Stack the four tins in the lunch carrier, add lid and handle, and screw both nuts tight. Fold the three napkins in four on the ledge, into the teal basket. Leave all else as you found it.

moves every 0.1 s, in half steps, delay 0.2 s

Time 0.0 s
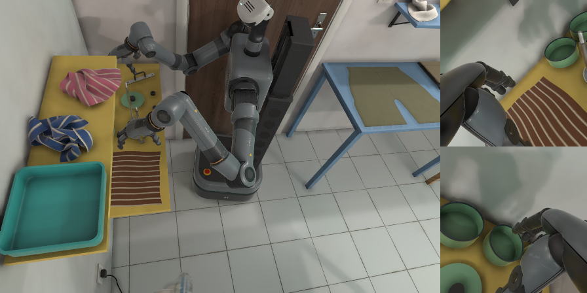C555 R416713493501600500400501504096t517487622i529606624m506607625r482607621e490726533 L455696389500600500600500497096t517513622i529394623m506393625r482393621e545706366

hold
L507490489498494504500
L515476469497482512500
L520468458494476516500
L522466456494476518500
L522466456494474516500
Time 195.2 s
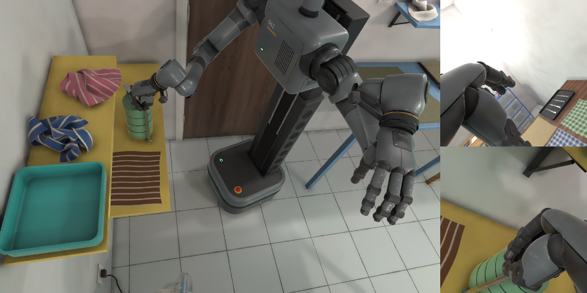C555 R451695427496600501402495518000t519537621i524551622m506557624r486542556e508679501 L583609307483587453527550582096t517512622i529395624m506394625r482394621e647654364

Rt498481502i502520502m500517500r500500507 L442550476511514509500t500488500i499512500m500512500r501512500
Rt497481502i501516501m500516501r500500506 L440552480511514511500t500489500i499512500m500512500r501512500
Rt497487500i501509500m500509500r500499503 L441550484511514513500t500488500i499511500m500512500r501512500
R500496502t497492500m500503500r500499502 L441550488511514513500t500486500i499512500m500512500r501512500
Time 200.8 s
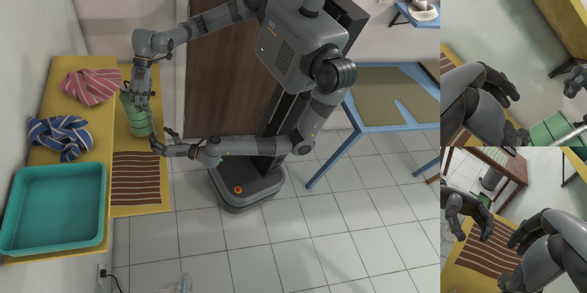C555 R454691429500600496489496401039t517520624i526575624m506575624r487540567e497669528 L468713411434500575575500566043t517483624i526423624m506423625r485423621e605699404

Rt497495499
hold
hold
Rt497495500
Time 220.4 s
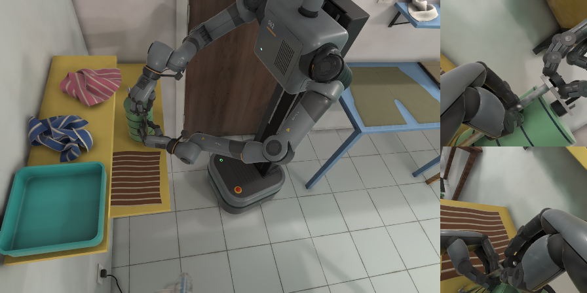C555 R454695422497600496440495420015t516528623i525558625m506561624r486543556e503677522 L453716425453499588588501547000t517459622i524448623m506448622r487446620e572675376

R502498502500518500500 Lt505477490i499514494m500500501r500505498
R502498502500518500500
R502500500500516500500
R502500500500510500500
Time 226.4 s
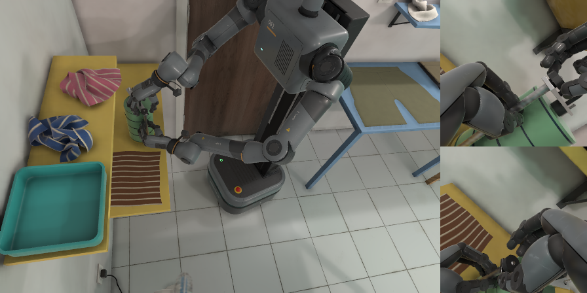C555 R454694422495600499407495464036t517521624i526573624m506573624r487540567e506680513 L453716424453499588588501547000t517459622i524448624m506449623r487446620e572675376

R500500502500462500500
R502500502500462498500
R502500502500462498500
R500498502500462500500
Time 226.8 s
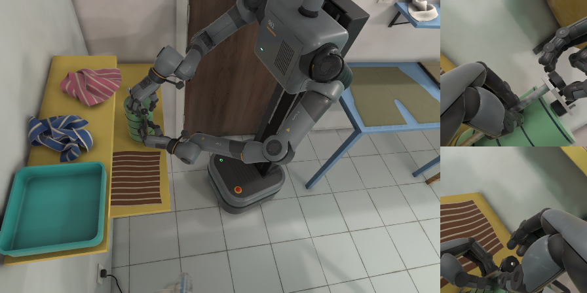C555 R454695422496600498421495439036t517521624i526573624m506573624r487540567e504678518 L453716424453499588588501547000t517459622i524448624m506449623r487446620e572675376

R500500500498462500500
R502500500498462500500
R500500502500462500500
R500500502500462500500
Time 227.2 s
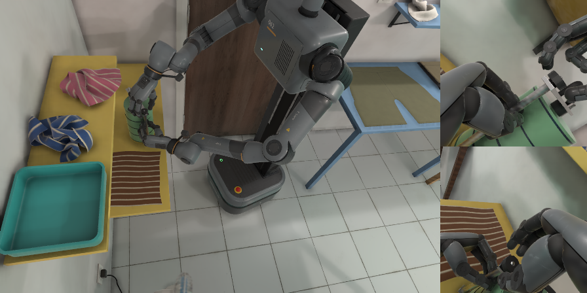C555 R454695422497600496442495419036t517521624i526573624m506573624r487540567e502676522 L453716424453499588588501547000t517459622i524448624m506449623r487446620e572675376

R500502502500462498500
R502502500500462498500
R500500500500462500500
R500502502500466500500
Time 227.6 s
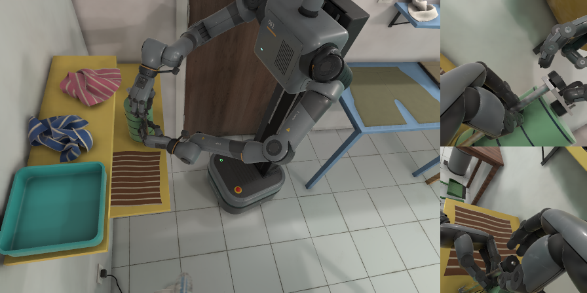C555 R454695422498600496468496405036t517521624i526573624m506573624r487540567e499672524 L453716424453499588588501547000t517459622i524448624m506449623r487446620e572675376

R500500502500478500500
hold
hold
hold
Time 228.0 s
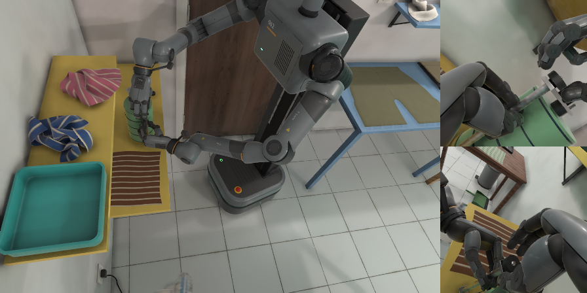C555 R454695422499600496488495401036t517521624i526573624m506573624r487540567e497670524 L453716424453499588588501547000t517459622i524448624m506449623r487446620e572675376

Rt500505500i500496500m500496500
R502502500
Rt500505500i500496500m500496500
Rt500504500i500496500m500496500
Rt500499500i500496500m500496500 Lt506476489m500498501r500504498
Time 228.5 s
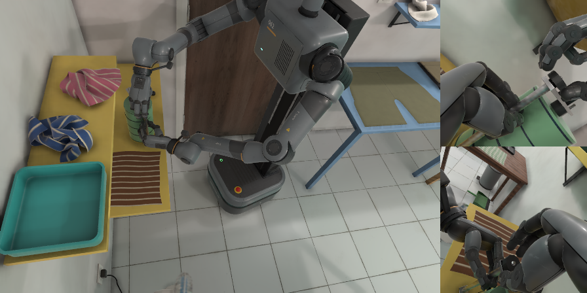C555 R454695422499600496487496401028t517525624i526570624m506569624r487540567e497670524 L453716424453499588588501547000t517459622i524448624m506449623r487446620e572675376

Ri500496500m500496500
Ri500496500m500496500
Ri500496500m500496500
Ri500496500m500496500
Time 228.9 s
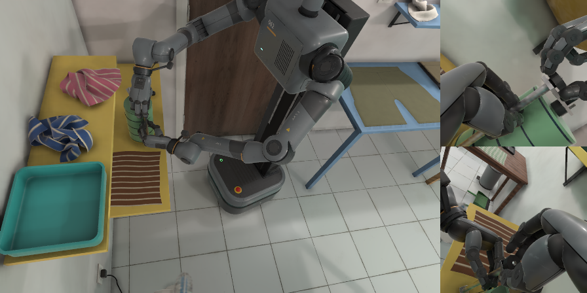C555 R454695422499600496487496401024t517524624i525565624m506565624r487540567e497670524 L453716424453499588588501547000t517459622i524448624m506448623r487446620e572675376

R500498500500502498500i500496500m500496500
R500498500500510498500i500496500m500501500
R500500500500518500500t500501500i500496500m500501500
R502500500500522502500i500495500
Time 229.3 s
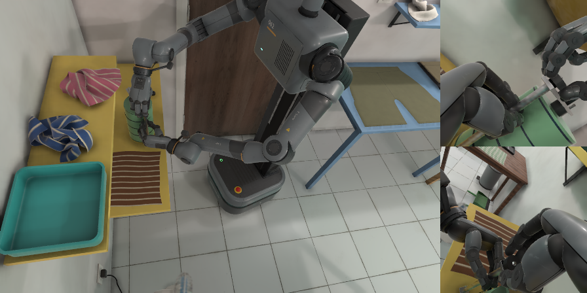C555 R454695422500600496486496401020t517524624i525560625m506562625r487540567e497670524 L453716424453499588588500547000t517459622i524448624m506448623r487446620e572675376

R502500500500524502500t500507499i500498499m500496499r500500499
R500500502500524500500t501515497i500495498m500493498r500500497
R500500502500522500500t502520494i499492496m500490496
R500500502500522500500t502521493i499491496m500489495r500500497
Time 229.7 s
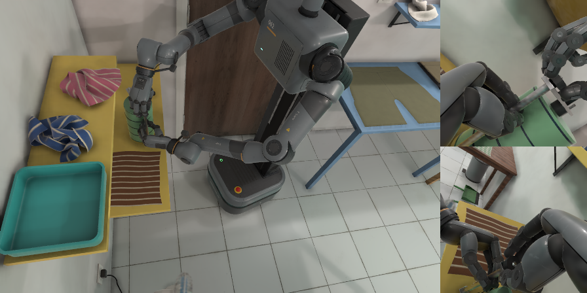C555 R454695422499600496470496405018t516526624i524558625m506562625r487540566e499673524 L453716424453499588588500547000t517459622i524448624m506448623r487445620e572675376

R500500500500522500500t502521494i499489496m500488495r500500497
R500498500500514500500t502520494r500500497
Rr500500497
Rr500500497
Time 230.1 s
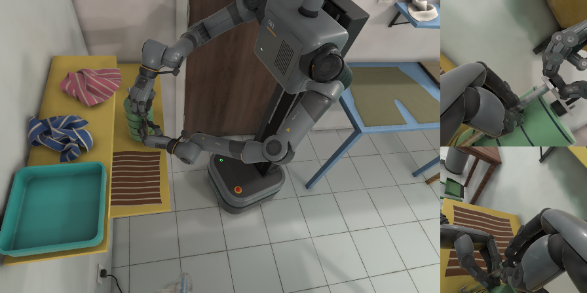C555 R454695422498600496455496411015t517528623i524558624m506562625r487540562e501674524 L453716424453499588588501547000t517459622i524447624m506448623r487445620e572675376

hold
R502500502500502500500i499490496r500501497
R500500502500510500500
R500500500500518500500
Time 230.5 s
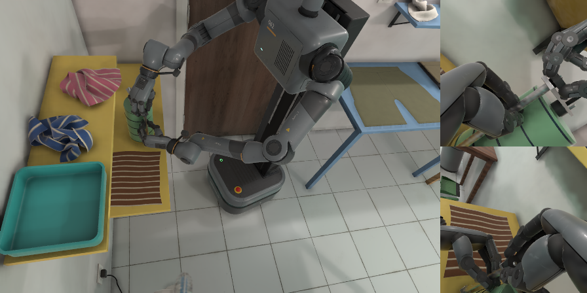C555 R454695422498600496454496411015t517528623i524557624m506561625r487541559e501674524 L453716424453499588588501547000t517459622i524447624m506448623r487445620e572675376

R500500500500522500500r500501499
R502500502500524500500m500488495
R502500502500524500500r500501499
R500500500500524502500
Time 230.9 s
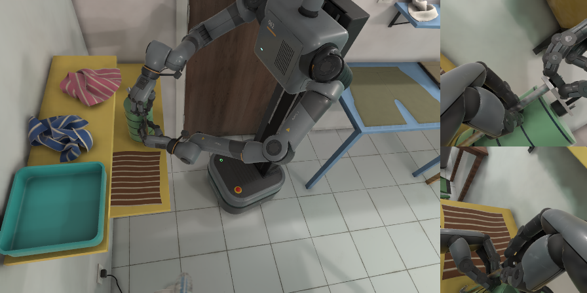C555 R454695422498600496443496418015t517528623i524557624m506561625r487542557e502676522 L453716424453499588588500547000t517459622i524447624m506448623r487445620e572675376

R500500500500524502500t503523492i499489496m500486494
R500500502500522500500t503522493i499490496m500487494
R502500502500514500500t502520494m500488495
hold
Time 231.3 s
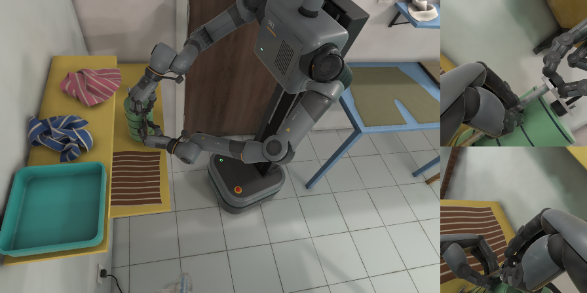C555 R454695422497600496429495429015t517528623i524557624m506561625r486543556e504678520 L453716425453499588588501547000t517459622i524448624m506448623r487445620e572675376

Rt502523493i499489496m500486494
Rt503526491i499487495m500485493
Rt503528489i499486494m500483492
R500500500500510500500
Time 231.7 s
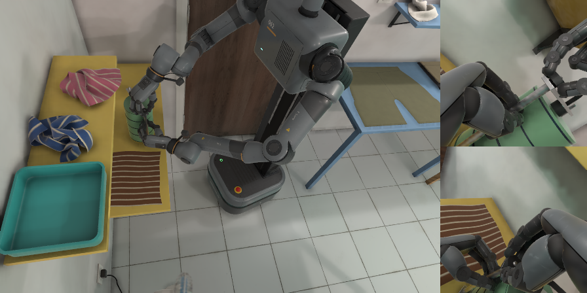C555 R454695422496600497426495432015t517528623i524558624m506562625r486543556e504678520 L453716425453499588588501547000t517459622i524448624m506448623r487445620e572675376

R500500500500518500500t503528490
R500500500500522500500
R500498502500524500500
R502498502500524500500
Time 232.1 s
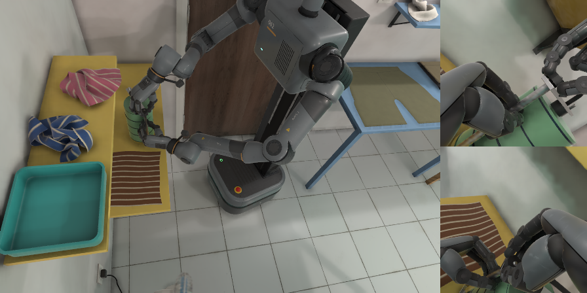C555 R454695422496600497420495441014t517529623i524557624m506562625r486543556e505679517 L453716425453499588588500547000t517459622i524447624m506448623r487445620e572675376

R502500500500522500500
R500500500500524500500
R502500500500522500500
R502500500500514500500
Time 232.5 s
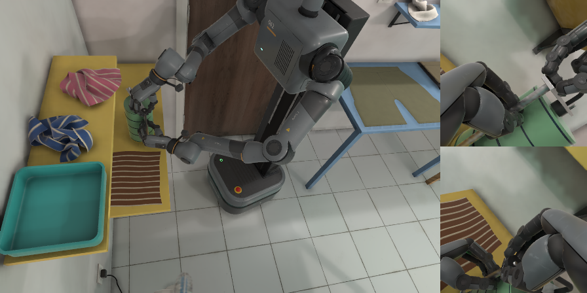C555 R454695422496600498410495456014t517529623i524557624m506562625r486543556e506680514 L453716425453499588588501547000t517459622i524448624m506448623r487445620e572675376

hold
hold
R502498502500510500500e496496496
R502498502500518500500
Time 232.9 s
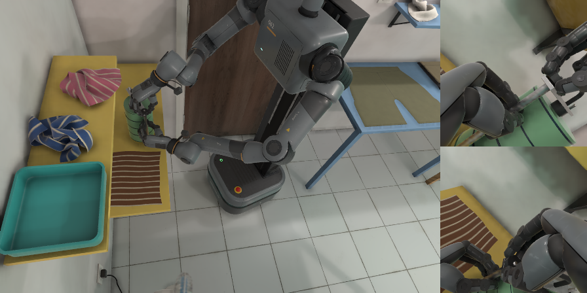C555 R454695422496600498408495462014t517529623i524557624m506562625r486543556e507680512 L453716425453499588588501547000t517459622i524448624m506448623r487445620e572675376

R502498500500522500500
R502498500500524500500
R502500500500524500500
R502500500500524500500
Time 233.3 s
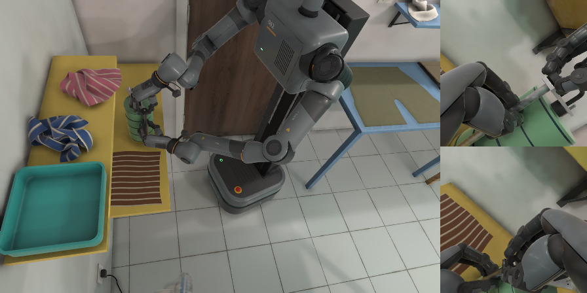C555 R453695422495600498403495474014t516529623i524557624m506562625r486543556e507680510 L453716425453499588588501547000t517459622i524448624m506448623r487445620e572675376

R502500502502526498500
R502500502502526498500t506528490i499488495m500480490
R502500502500524498500
R502500502500526500500 L500500496500500498500
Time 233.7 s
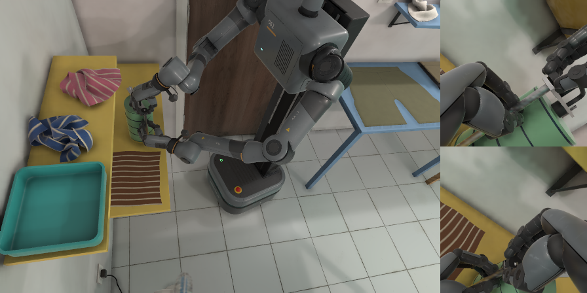C555 R453695422495600500400495494014t514529623i524556624m506564626r486543556e508680504 L453716425453499588588501547000t517459622i524448624m506448623r487445620e572675376

R502500504500526498500i499493498m500478489
R502502504500524498500
R502502504500516498500i500496499m500479489
Rt503525490i500494498m500474487
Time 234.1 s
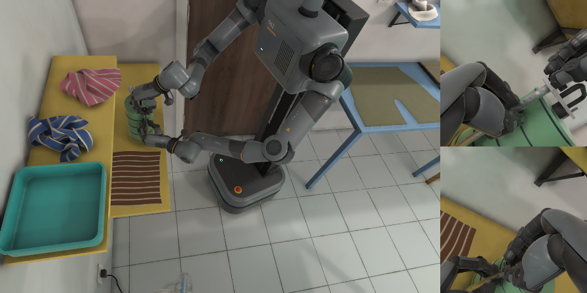C555 R453695422495600500401495511008t518533623i524551622m506564626r486543556e509679499 L453716425453499588588500547000t517459622i524448624m506448623r487445620e572675376

Rt500519492i499492497m500475487
hold
Rt500515495i500495498m500482492
Rt500506498i500499499m500493497
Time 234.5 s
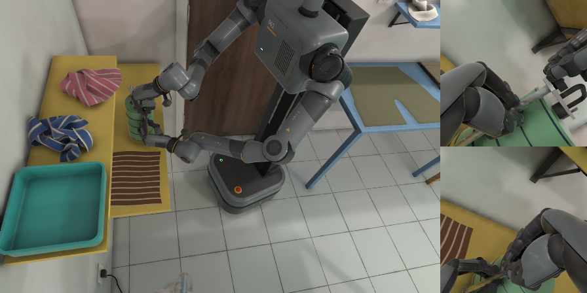C555 R453695422495600500401495514003t520536622i524548622m506563626r486543556e509679498 L453716426453499588588500547000t517459622i524448624m506448623r487445620e572675376

Rt500500499i500502500m500501500
Rt500499500i500502500m500501500
Rt500498500i500503500m500501500
Rt499498500i500503500m500501499
Rt499494500i501509501m500504499r500499502
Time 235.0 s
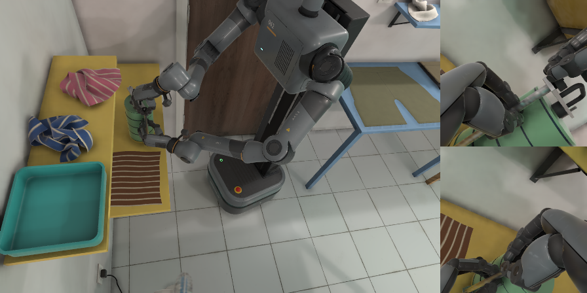C555 R453695422495600500401495514007t521535622i524550622m506567627r486543556e509679498 L453716425453499588588500547000t517459622i524448624m506448623r487445620e572675376

Rt497485501i502517502m500508498r500499505
Rt497485501i502525502m500509498r500497506
Rt498491501i502523501m500505499r500498506
Ri501512501m500499500r500499505
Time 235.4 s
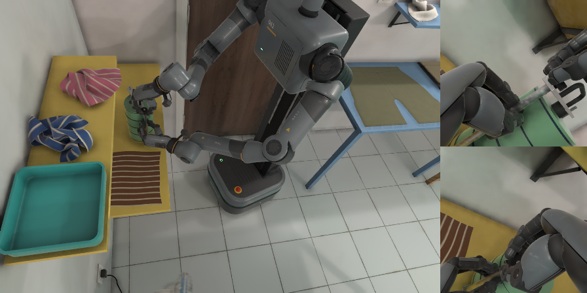C555 R454695422495600500401495514020t520528622i525559623m506571625r487542558e509679498 L453716425453499588588500547000t517459622i524447624m506448623r487445620e572675376

Rt499500500i500500501r500500504
Ri499495500
hold
Ri500497500
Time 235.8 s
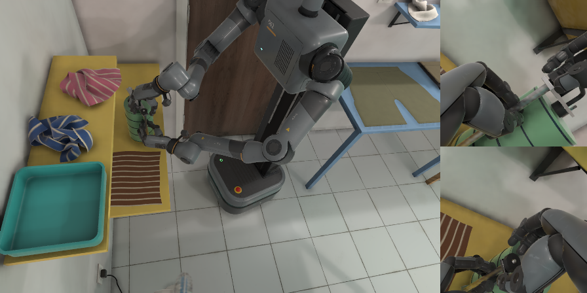C555 R453695422496600500401496514041t517519623i526579625m506575625r487540565e509679499 L453716425453499588588500547000t517459622i524447624m506448623r487445620e572674376

hold
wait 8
R500496502
R499494506502498500500 Lt505476489i499515493m500499502r500504498
R500494504502484500500
